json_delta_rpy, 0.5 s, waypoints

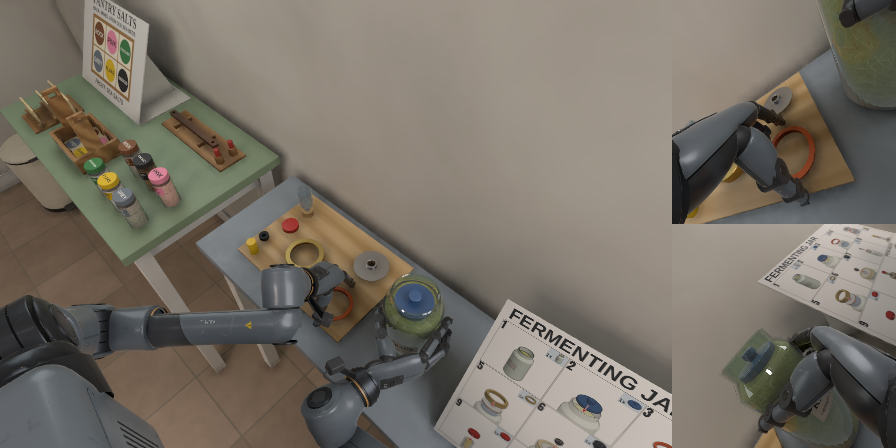R 544 62 909, 80 59 -9, 59 -80 1, 96, tips 17 -13 121, 29 110 122, 6 106 125, -18 106 121. L 491 238 802, 0 0 -100, -96 -29 0, 69, tips 17 11 122, 29 -105 124, 6 -43 75, -13 -40 67. Base. Camera 244 -160 1630, 36 52 -77, 78 -62 -6

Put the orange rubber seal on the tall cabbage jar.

{"right": {"position": {"x": 0.3, "y": 0.6, "z": -0.3}, "rotation": {"roll": 0.0, "pitch": 0.0, "yaw": 0.2}, "grip": 0.93, "thumb": {"thumb_x": -0.8, "thumb_y": 32.1, "thumb_z": 3.1}, "index": {"index_x": 1.1, "index_y": -23.4, "index_z": 5.7}, "middle": {"middle_x": 0.0, "middle_y": -17.0, "middle_z": 1.0}, "ring": {"ring_x": -3.0, "ring_y": -6.2, "ring_z": 1.9}}, "left": {"position": {"x": 0.2, "y": 0.2, "z": 0.0}, "grip": 0.39, "thumb": {"thumb_x": -0.3, "thumb_y": -17.4, "thumb_z": 0.2}, "index": {"index_x": -1.0, "index_y": 12.5, "index_z": 1.6}, "middle": {"middle_x": 0.0, "middle_y": 0.0, "middle_z": -0.5}, "ring": {"ring_x": -0.2, "ring_y": 0.1, "ring_z": -0.7}}}
